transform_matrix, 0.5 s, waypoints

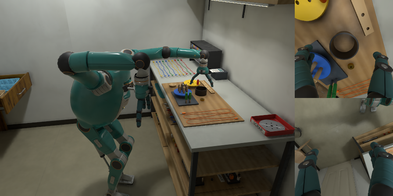R 367 -485 296, 0 0 -100, 0 100 0, 126, tips 0 -75 146, 12 74 147, -12 74 147. L 633 371 94, 0 0 -100, 97 -24 1, 126, tips 0 83 141, 12 -82 142, -12 -82 141. Base. Camera 569 -1283 785, -20 87 -45, 98 21 -2
right matrix: -1.000 -0.001 0.000 0.367 -0.001 1.000 -0.001 -0.485 0.000 -0.001 -1.000 0.296; gripper: 0.126; thumb: 0.000 -0.075 0.146; index: 0.012 0.074 0.147; middle: -0.012 0.074 0.147
left matrix: 0.242 0.970 0.004 0.633 0.970 -0.242 -0.004 0.371 -0.002 0.005 -1.000 0.094; gripper: 0.126; thumb: 0.000 0.083 0.141; index: 0.012 -0.082 0.142; middle: -0.012 -0.082 0.141
base: 0.000 0.000 0.000

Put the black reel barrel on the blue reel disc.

right matrix: -1.000 -0.001 0.000 0.367 -0.001 1.000 0.000 -0.485 0.000 0.000 -1.000 0.296
left matrix: 0.242 0.970 0.005 0.633 0.970 -0.242 -0.004 0.371 -0.003 0.005 -1.000 0.065; gripper: 0.113; thumb: 0.000 0.069 0.145; index: 0.012 -0.060 0.147; middle: -0.012 -0.060 0.147
